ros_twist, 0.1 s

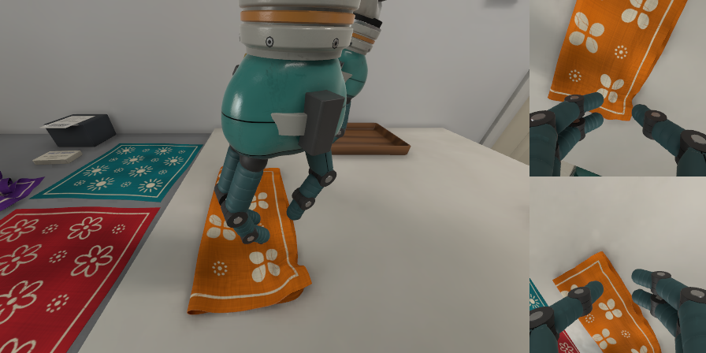R 539 -79 902, 13 26 -96, -41 -86 -29, 28, tips 0 -23 145, 12 22 147, -12 22 147. L 341 -13 894, 9 2 -100, 43 -90 2, 28, tips 0 23 146, 12 -22 147, -12 -22 147. Base. Head 0 34. Camera 196 0 1041, 83 0 -56, 0 -100 0

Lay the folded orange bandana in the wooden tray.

right_twist: {linear: {x: -0.038, y: -0.001, z: -0.003}, angular: {x: -0.01, y: 0.20, z: -0.43}}
right_gripper: {position: 0.031}
right_thumb: {thumb_x: 0.000, thumb_y: -0.014, thumb_z: 0.000}
right_index: {index_x: 0.000, index_y: 0.000, index_z: 0.000}
right_middle: {middle_x: 0.000, middle_y: 0.009, middle_z: 0.000}
left_twist: {linear: {x: 0.011, y: 0.084, z: 0.005}, angular: {x: -0.13, y: -0.01, z: 0.46}}
left_gripper: {position: 0.030}
left_thumb: {thumb_x: 0.000, thumb_y: 0.010, thumb_z: 0.000}
left_index: {index_x: 0.000, index_y: -0.010, index_z: 0.000}
left_middle: {middle_x: 0.000, middle_y: -0.010, middle_z: 0.000}
cmd_vel: {linear: {x: 0.000, y: 0.000}, angular: {z: 0.00}}
head: {pan: 0.00, tilt: 0.00}
